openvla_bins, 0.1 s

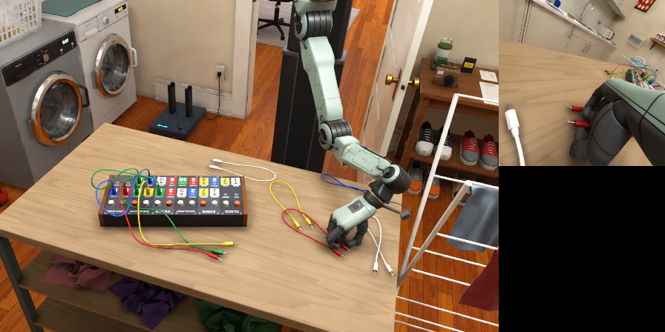R 282 249 1348, -15 85 50, -94 3 -35, 12, tips 22 35 128, 24 79 131, 7 52 89, -13 48 80. Base. Camera 993, 6 -79 -60

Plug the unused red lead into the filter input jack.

128 128 128 128 128 128 13 128 129 128 128 127 128 128 128 128 128 128 128 128 128 128
